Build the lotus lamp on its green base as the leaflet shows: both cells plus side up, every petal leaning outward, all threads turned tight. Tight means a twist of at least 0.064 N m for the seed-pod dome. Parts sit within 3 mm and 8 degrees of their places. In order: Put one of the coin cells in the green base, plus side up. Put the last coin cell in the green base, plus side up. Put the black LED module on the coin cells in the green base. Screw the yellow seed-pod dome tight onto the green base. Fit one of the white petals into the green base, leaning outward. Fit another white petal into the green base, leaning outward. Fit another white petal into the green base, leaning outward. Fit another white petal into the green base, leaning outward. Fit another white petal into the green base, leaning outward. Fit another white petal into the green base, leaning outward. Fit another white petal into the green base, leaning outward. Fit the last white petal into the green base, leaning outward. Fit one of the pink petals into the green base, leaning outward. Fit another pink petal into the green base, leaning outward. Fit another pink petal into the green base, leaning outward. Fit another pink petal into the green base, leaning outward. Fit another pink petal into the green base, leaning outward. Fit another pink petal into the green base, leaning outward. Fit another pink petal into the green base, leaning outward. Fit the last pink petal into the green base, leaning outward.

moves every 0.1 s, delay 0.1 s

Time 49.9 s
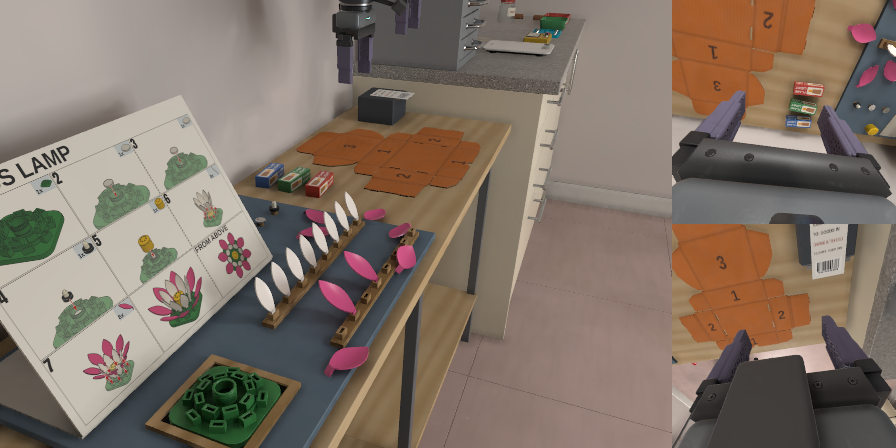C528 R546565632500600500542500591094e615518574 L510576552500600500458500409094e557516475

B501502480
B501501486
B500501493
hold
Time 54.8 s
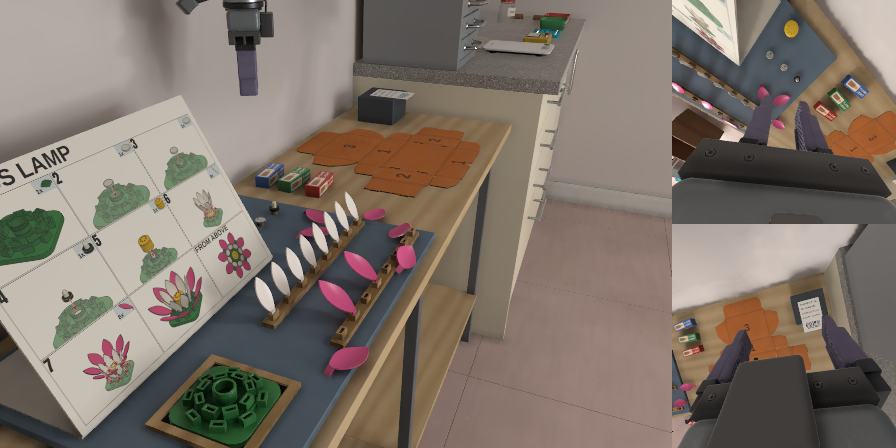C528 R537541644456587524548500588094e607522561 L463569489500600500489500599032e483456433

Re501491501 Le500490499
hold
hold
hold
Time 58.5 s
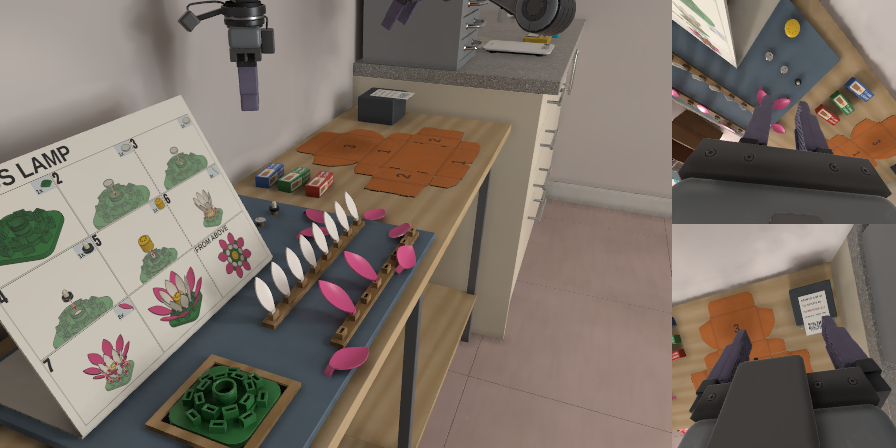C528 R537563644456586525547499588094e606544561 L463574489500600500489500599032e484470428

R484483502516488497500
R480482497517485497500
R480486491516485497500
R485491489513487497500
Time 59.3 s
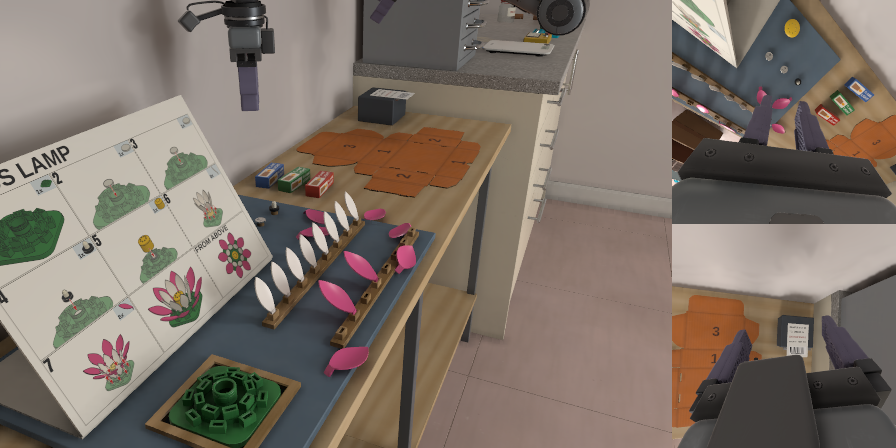C528 R526554641452579539520466592094e622545577 L463574489500600500489500599032e484470428

hold
R500501500
R500504500e500503499 L500503500e500503500
R501509500e500508500 L500509500e500509500
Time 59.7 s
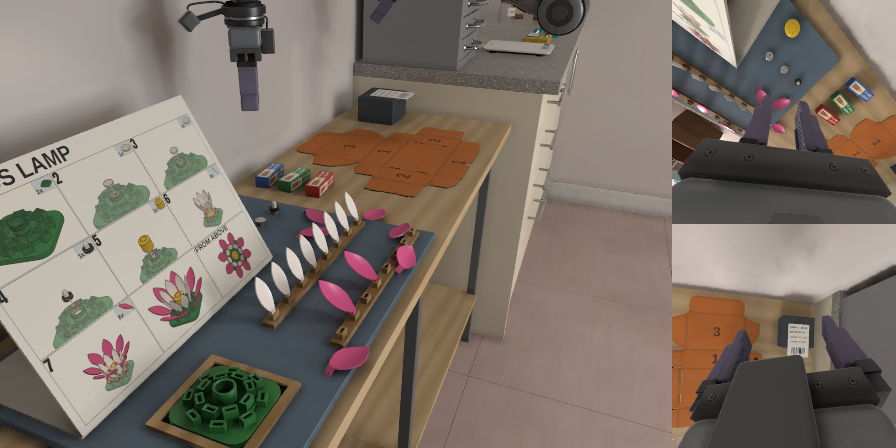C528 R526554641452579539520467592094e621546576 L463574489500600500489500599032e484470428

R501514500e500514500 L500514500e500515500
R500518500e500519499 L500519500e500519500
R500523501e499521497 L500523500e500521500
R500526500e499521495 L500526500e500523501
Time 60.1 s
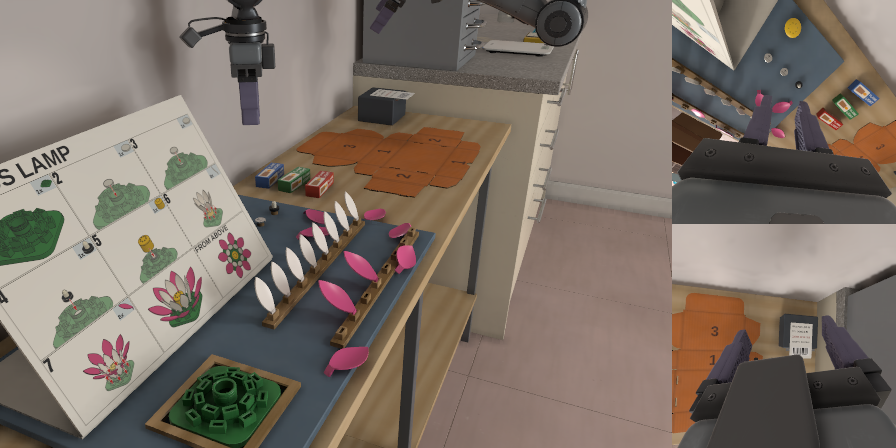C528 R526561641452579539520467592094e621551575 L463581489500600500489500599032e484476428

R500523500e499520497 L500523500e500522501
R500520500e500520500 L500520500e500520500
R500520500e500520500 L500519500e500519500
R500521500e500520500 L500520500e500520500
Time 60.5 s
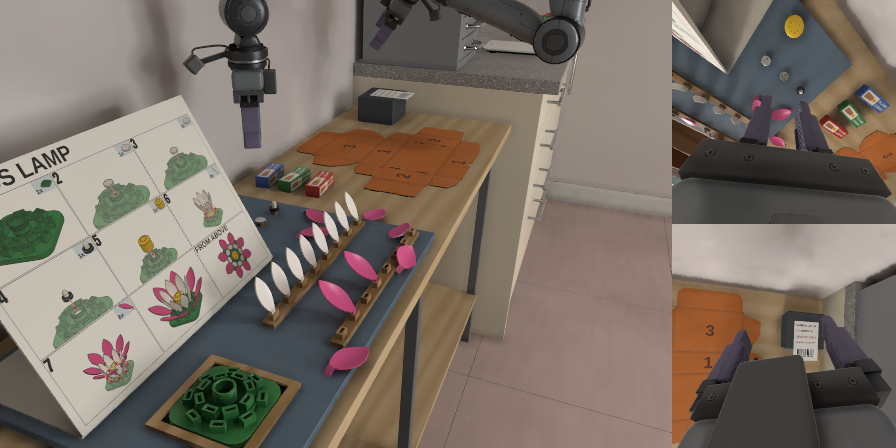C528 R526572641452579539520467592094e621560574 L463591489500600500489500599032e484486428

R500521499e500520499 L500521500e500521500
R500519500e500520501 L500520500e500520500
R500519500e500520501 L500520500e500520500
R500519500e500520502 L500519500e500520499
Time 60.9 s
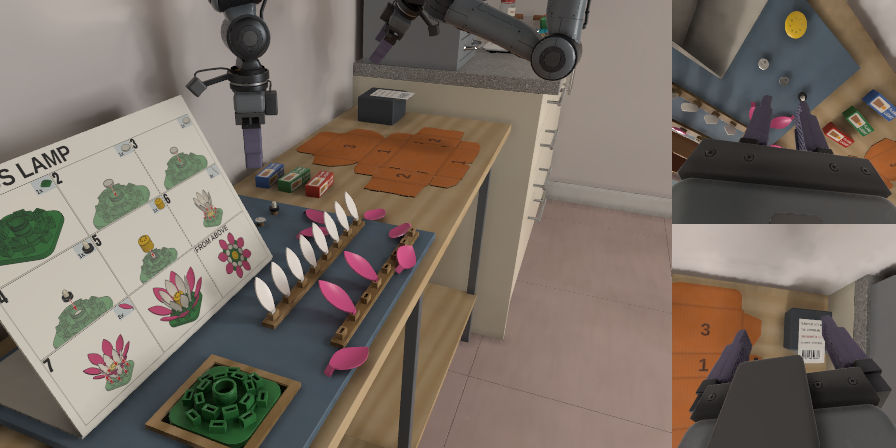C528 R526581641452579539520467592094e621569574 L463601489500600500489500599032e484495428

R500520500e500520501 L500519500e500520499
R500521500e500520499 L500521500e500520500
R500521500e500520499 L500520500e500520500
R500520500e500520500 L500520500e500520500
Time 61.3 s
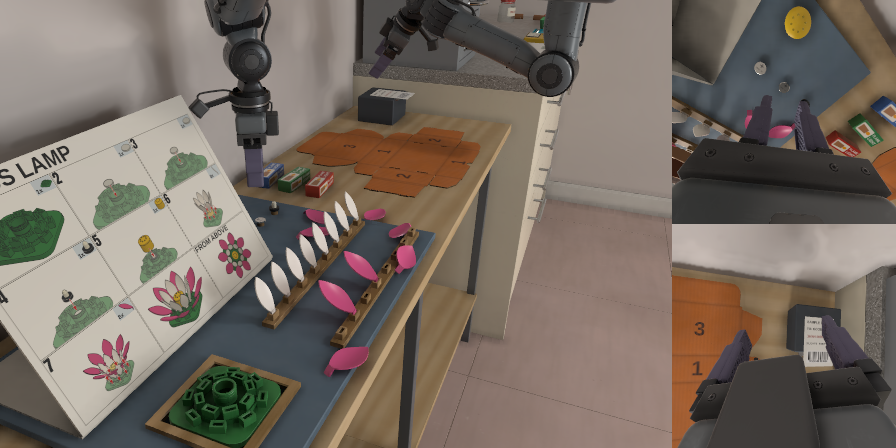C528 R526589641452579539520467592094e621578574 L463608489500600500489500599032e484504428

R500519500e500520501 L500519500e500520500
R500519500e500520502 L500519500e500519500
R500519500e500520502 L500519500e500519499
R500517500e501520504 L500517500e500519499
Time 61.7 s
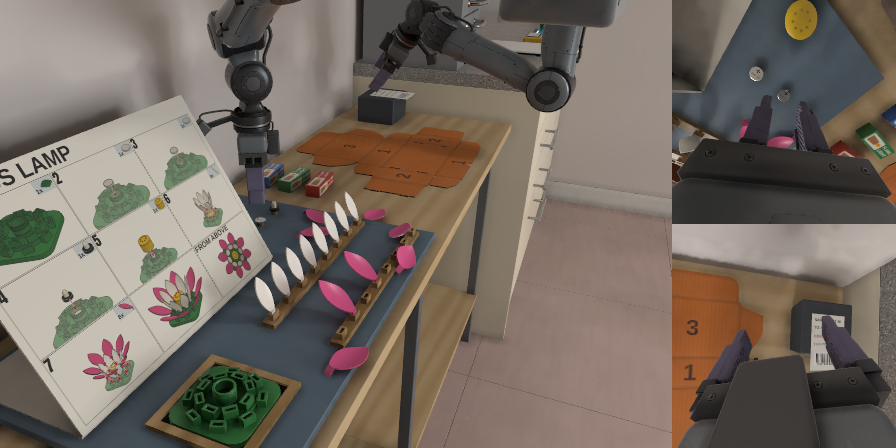C528 R526598641452579539520467592094e621587574 L463618489500600500489500599032e484512428

R500512500e501518507 L500512500e500516498
R500506500e501510505 L500506500
L500502500
hold
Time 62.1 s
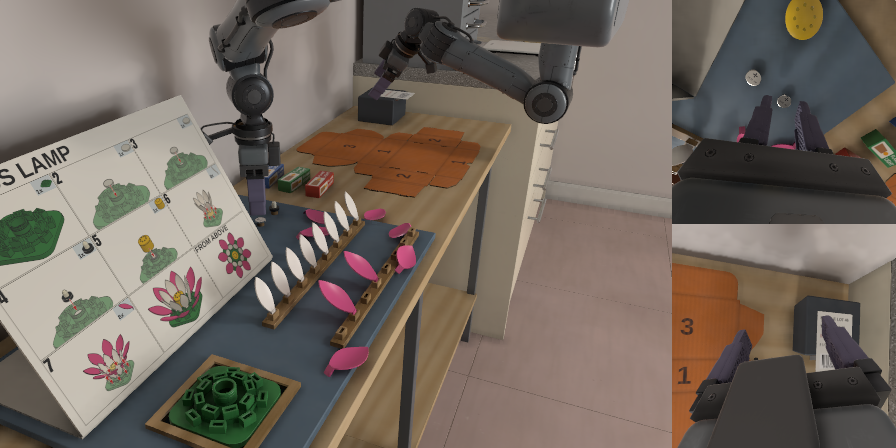C528 R526602641452579539520466592094e621594576 L463622489500600500490500599032e484519428

hold
hold
hold
L502508501
L503515501
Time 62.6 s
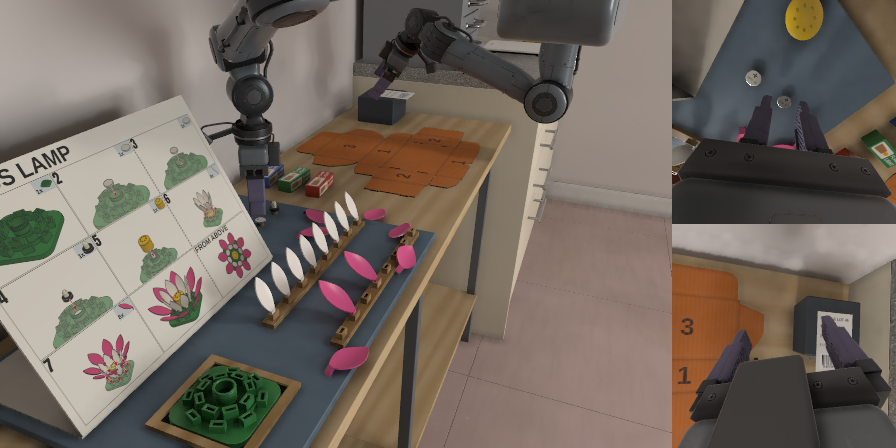C528 R526603641452579539520467592094e621594576 L463622489500600500489500599032e484519428

L502515500
L501511500
L500507500
hold
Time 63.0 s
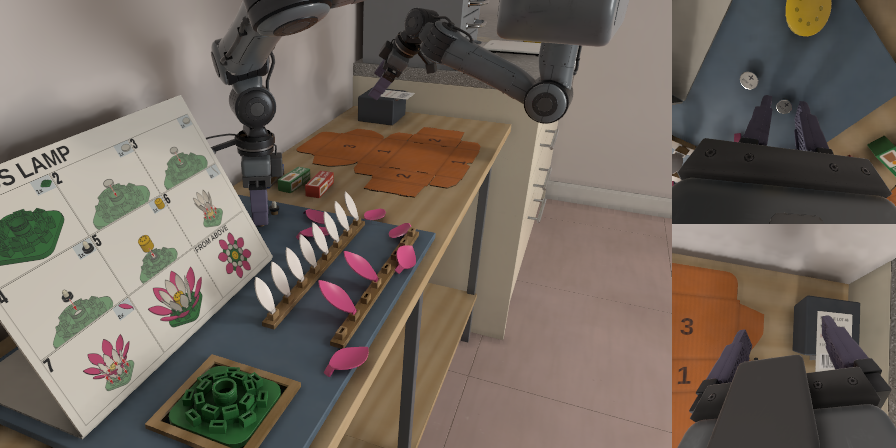C528 R526603641452579539520467592094e621594576 L464628489500600500489500599032e484522429

hold
L500499500500500500484
hold
L500500500
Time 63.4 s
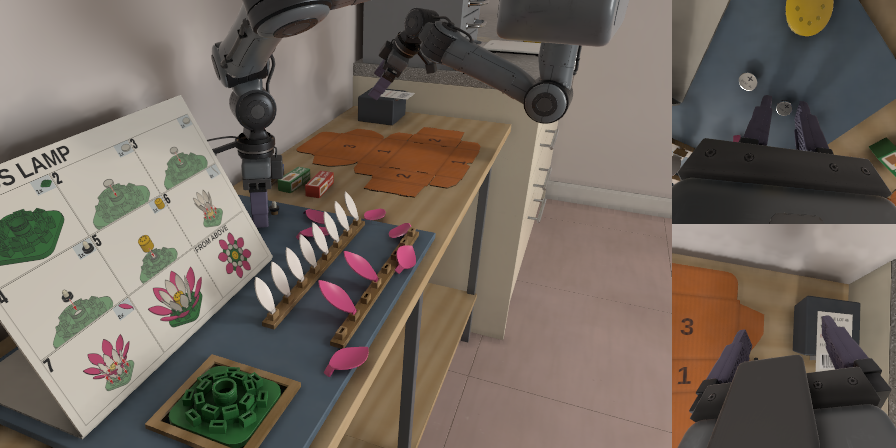C528 R526603641452579539520467592094e621594576 L464629489500600500489500599032e484522429

hold
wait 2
L500500500
L500497500
L500493500
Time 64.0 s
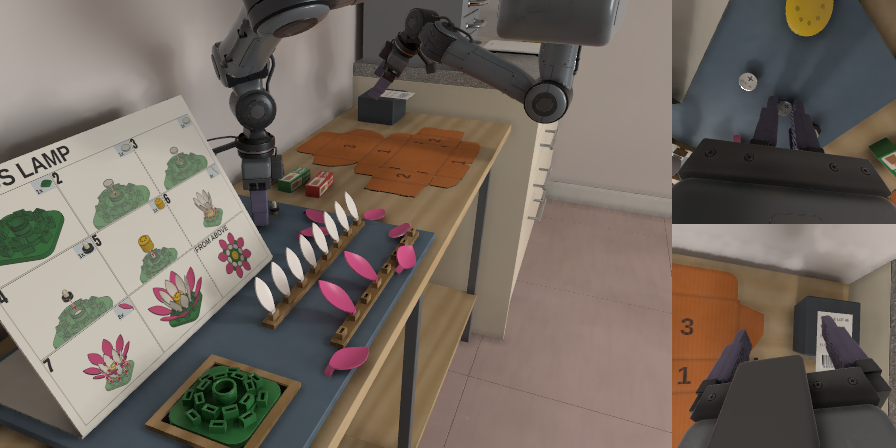C528 R526603641452579539520467592094e621594576 L464629489500600500489500599019e484522429

L501488501
L505485502
L514485505
L524486507
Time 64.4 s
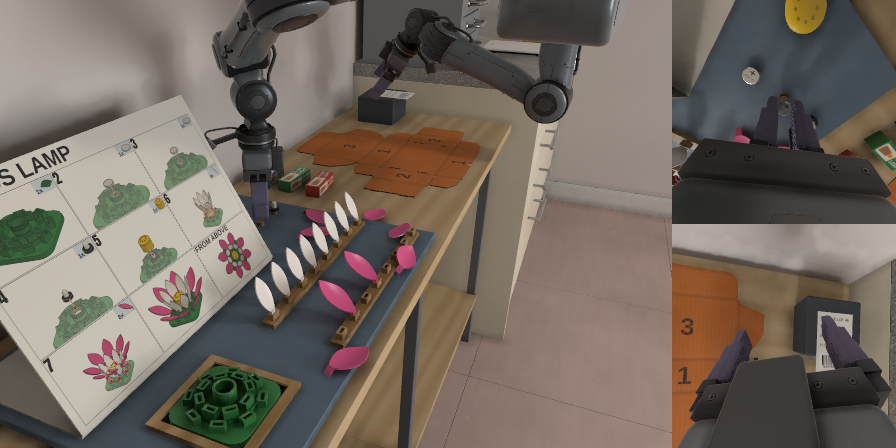C528 R526603641452579539520467592094e621594576 L465624490500600500489500599019e484520428

L535484508
L542482505
L542482494
L538483482e511492477
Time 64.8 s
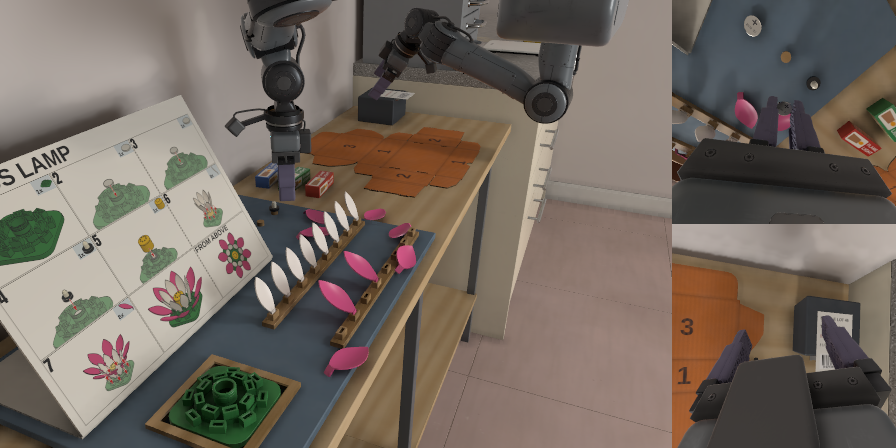C528 R526603641452579539520467592094e621594576 L476618492500600500489500599019e485518426

L529486467e519489466
L519491456
L510494450
L503497448
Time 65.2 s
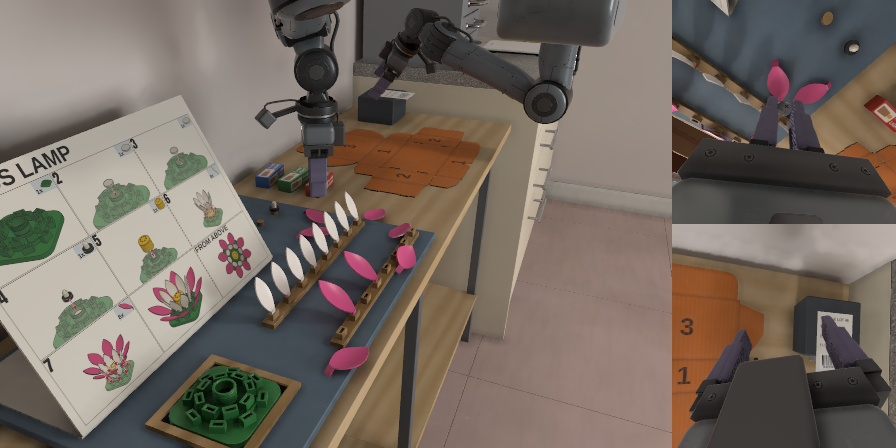C528 R526603641452579539520467592094e621594576 L492610479500600500489500599019e493515412

L497499447
L493500447500500500500
L490500448
L488500449
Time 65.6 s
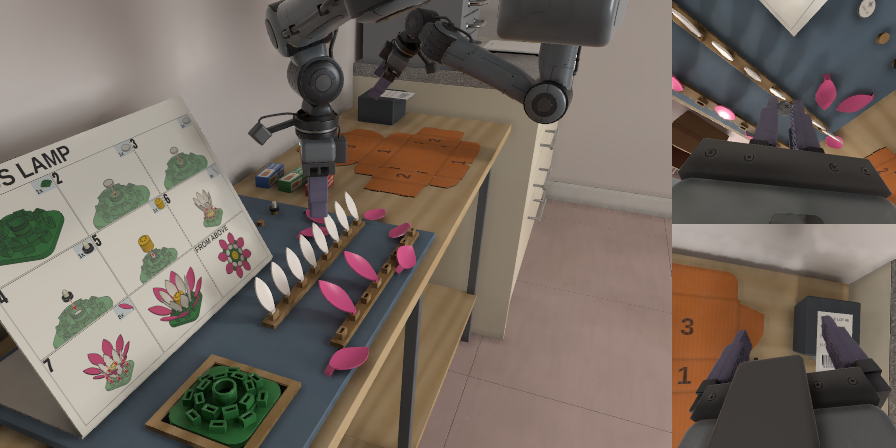C528 R526603641452579539520467592094e621594576 L491609456500600500489500599019e514512393

L485501449
L484502449
Re500499501 L483502450e525499490
L482502450e520501493
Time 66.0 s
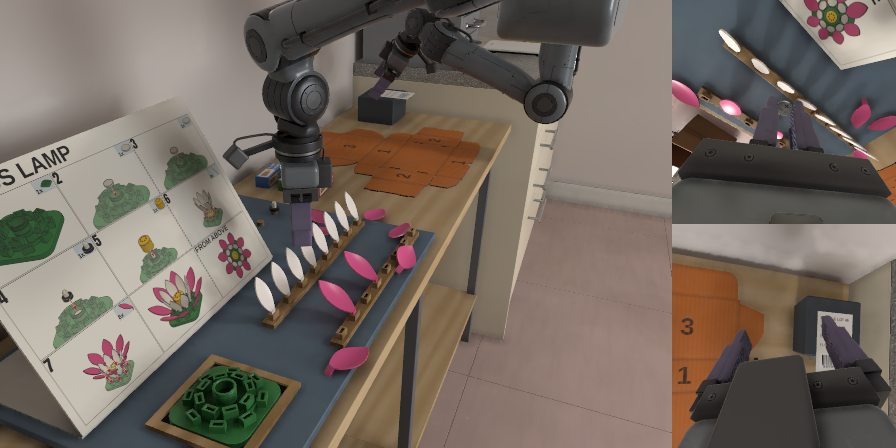C528 R526603641452579539520467592094e621594576 L485610434500600500489500599019e529510385

L481503451
L480503451
L480503451
L481504451
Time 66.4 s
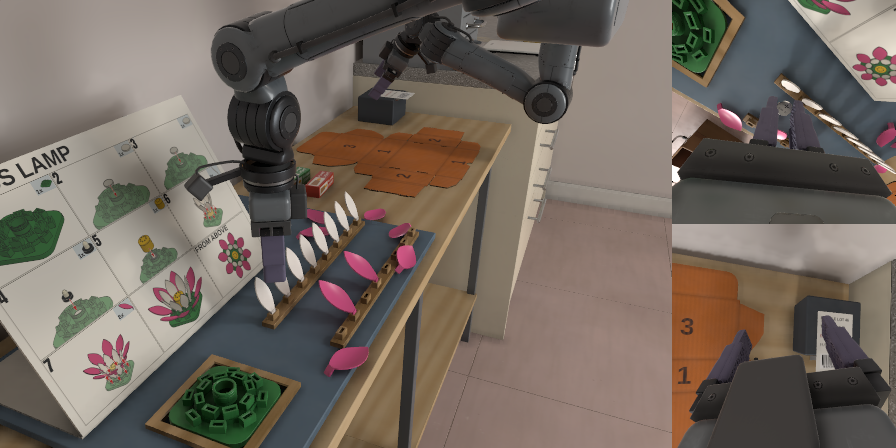C528 R526603641452579539520467592094e621594576 L478611414500600500489500599019e536509382

L481505451e495503501
Re501500500 L482506451
L487507453
L492509456
